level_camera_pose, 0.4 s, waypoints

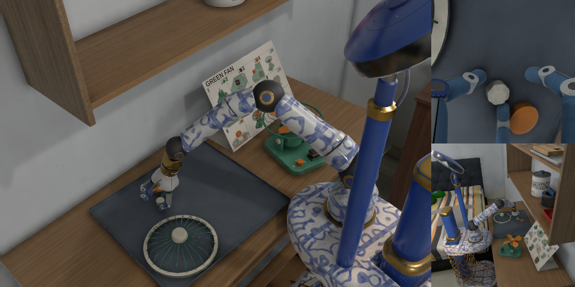R -249 1164 1067, -36 93 0, -47 -18 87, 55, tips 0 -33 147, 34 20 146, -30 17 146. Base. Camera 1190, -3 65 76, 100 4 0
R438791517464593500453482587055t500500500i500500500m500500500 B500500500

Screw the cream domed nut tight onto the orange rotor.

R438783517467594500445481581060t500495499i498499500m498501500
